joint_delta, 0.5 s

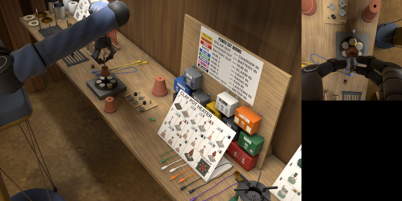R joints 105 4 -113 92 -68 14 -1, 735 150 213, 0 0 -100, -100 1 0, 20, tips 0 -23 159, 15 20 160, -15 20 160. Torso joints 873. Base. Camera -129 -1568 1439, 45 63 -63, 82 -57 1

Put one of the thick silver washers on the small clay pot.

R474493479494523474501485t500503499i500498499m500498499 T501
